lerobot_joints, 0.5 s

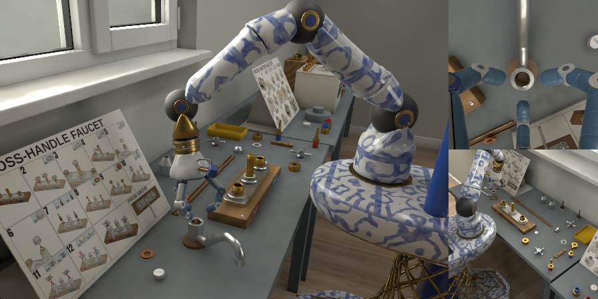R joints -28 46 9 86 8 56 -1, 447 329 80, -22 12 -97, 85 51 -13, 47, tips 0 -32 132, 28 16 132, -27 15 132. Torso joints 477. Base. Camera 127 1008 556, 33 -86 -38, -93 -37 5
{"j1.pos": -27.9, "j2.pos": 45.7, "j3.pos": 9.1, "j4.pos": 85.6, "j5.pos": 8.1, "j6.pos": 56.0, "j7.pos": -0.7, "grip.pos": 33, "thumb_x.pos": 0.0, "thumb_y.pos": -31.7, "thumb_z.pos": 132.4, "index_x.pos": 27.6, "index_y.pos": 15.7, "index_z.pos": 132.1, "middle_x.pos": -26.9, "middle_y.pos": 15.4, "middle_z.pos": 132.2, "t1.pos": 477.0, "forward.pos": 0.0, "left.pos": 0.0, "turn_left.pos": 0.0}

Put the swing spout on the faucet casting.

{"j1.pos": -27.7, "j2.pos": 49.2, "j3.pos": 9.1, "j4.pos": 86.4, "j5.pos": 8.0, "j6.pos": 51.7, "j7.pos": -1.7, "grip.pos": 33, "thumb_x.pos": 0.0, "thumb_y.pos": -31.5, "thumb_z.pos": 132.3, "index_x.pos": 27.6, "index_y.pos": 15.8, "index_z.pos": 132.0, "middle_x.pos": -26.4, "middle_y.pos": 14.9, "middle_z.pos": 132.1, "t1.pos": 477.0, "forward.pos": 0.1, "left.pos": 0.1, "turn_left.pos": 0.0}
